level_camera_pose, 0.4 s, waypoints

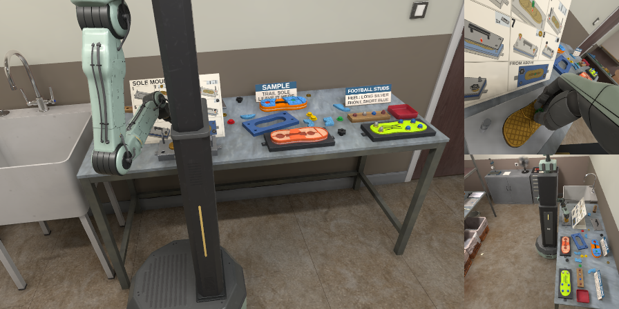R -235 766 1243, 0 100 -1, 80 1 60, 6, tips 20 45 149, 31 68 150, 8 70 149, -13 52 68. Base. Camera 825, -2 57 82, 100 4 0
R441692561500600499580501560006t500500500i500500500m500500500r500500500 B500500500

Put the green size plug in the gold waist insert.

R441692561500600499580501560008t500498500i500501500m500501500
